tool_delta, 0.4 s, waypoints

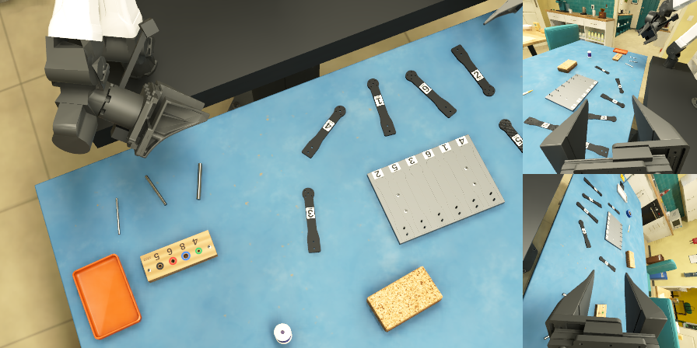R -175 1048 506, 83 52 -20, 26 -68 -68, 52. L 272 1051 686, -70 33 -63, -71 -19 68, 75. Camera 2045, -7 93 35, 100 7 0

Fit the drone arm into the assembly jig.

R467523574523472460492 L500500500
